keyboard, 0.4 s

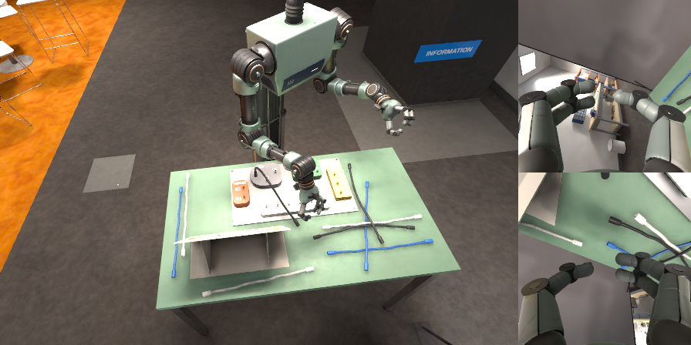R 179 1013 569, 21 90 -37, 77 8 64, 27, tips 0 -23 129, 12 21 131, -12 21 131. L 531 768 804, 21 2 -98, -30 95 -5, 23, tips 0 20 129, 12 -19 131, -12 -20 131. Base. Camera 1188, -3 78 62, 100 4 0

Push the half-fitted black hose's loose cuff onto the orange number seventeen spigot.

R> a12 f47 w21 i13 q1 j10
